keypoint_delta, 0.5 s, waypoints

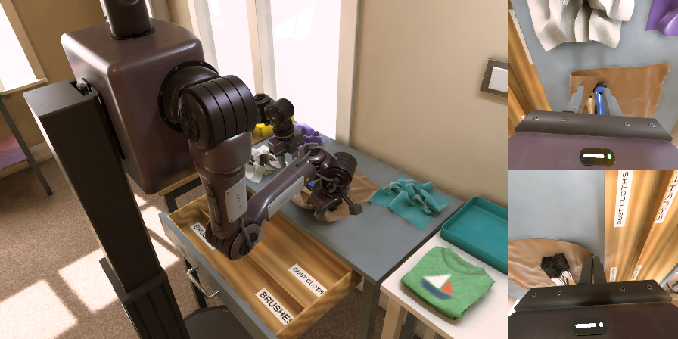R 115 750 780, -20 94 26, -79 0 -61, 2. L 48 745 1017, 9 100 0, 87 -8 49, 36. Base. Camera 1613, -6 59 80, 100 10 0

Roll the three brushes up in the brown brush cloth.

R500500500504500503497500497 L475509519519492462527499501 B500500500
